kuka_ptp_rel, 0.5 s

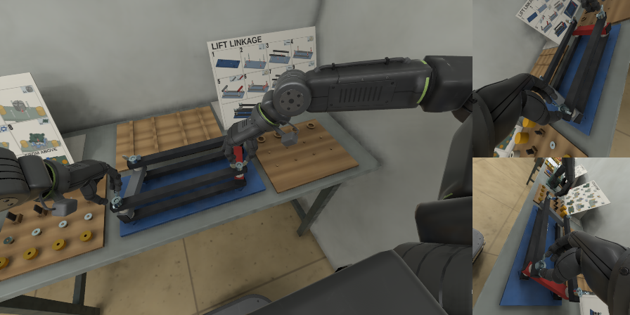R joints 112 62 -118 123 103 -43 -15, 431 -151 145, 0 -3 -100, 36 93 -2, 22, tips 13 22 104, 20 56 105, 5 56 105, -8 34 56, -18 33 50. L joints 122 59 -128 133 68 -45 49, 434 152 148, -2 1 -100, -83 56 2, 22, tips 12 -22 105, 20 -56 105, 5 -57 105, -8 -34 55, -18 -33 50. Torso joints 654. Base. Head -20 50. Camera 125 -27 540, 60 -22 -76, -34 -94 0

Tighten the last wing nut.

R: PTP_REL {A1 -6.52, A2 -15.86, A3 5.13, A4 -21.30, A5 20.11, A6 -33.67, A7 -61.69}
R: GRIP(21.4)
L: PTP_REL {A1 1.78, A2 -21.93, A3 0.05, A4 -1.21, A5 6.77, A6 -30.56, A7 63.34}
